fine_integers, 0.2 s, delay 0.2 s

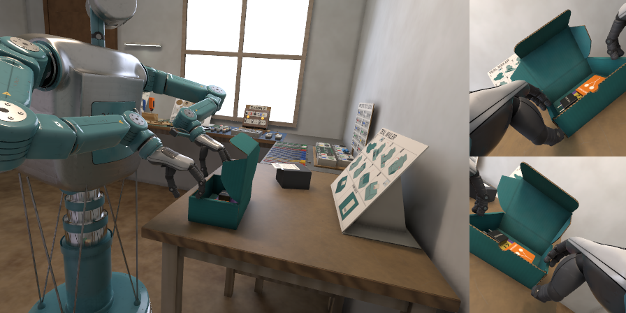R 454 -109 878, 22 17 -96, 97 -1 23, 52, tips 15 13 124, 22 80 125, 5 81 124. L 454 99 878, 23 -18 -96, -97 0 -23, 52, tips 15 -14 124, 21 -80 125, 4 -82 126. Base. Camera 746 -730 1152, -26 94 -23, 96 28 8
45377,-10895,87841,21575,21844,4371,5226,1518,1327,12432,2151,8032,12503,457,8074,12385,45434,9915,87830,-21500,21914,-4456,5228,1502,-1358,12426,2109,-7997,12535,415,-8174,12581,0,0,0

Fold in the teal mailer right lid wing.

45377,-10892,87066,21691,21952,4195,5245,1449,1398,12382,2151,8047,12504,358,8046,12621,45292,10021,87814,-21678,22037,-4180,4234,1502,-1908,12426,2109,-7447,12535,418,-7306,12521,24,9,-1
